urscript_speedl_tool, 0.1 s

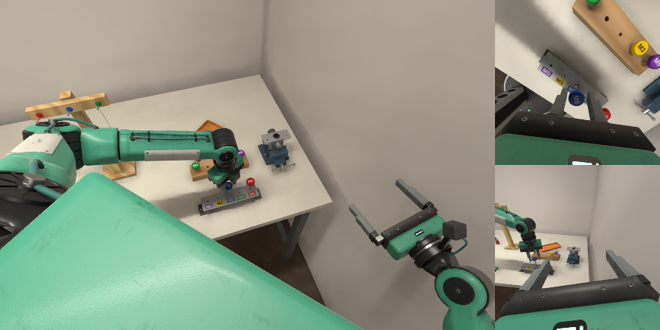R 288 513 281, -37 16 92, 89 -23 40, 110. L -65 749 457, 0 100 1, 68 0 74, 39. Camera 853, 0 81 58, 100 0 0

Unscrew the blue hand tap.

speedl(in_tool([0.000, 0.000, 0.000, 0.00, 0.00, 0.00]), a=5) # right
rq_move(0) # right
speedl(in_tool([-0.003, 0.002, 0.004, -0.01, 0.00, 2.06]), a=5) # left
rq_move(165) # left
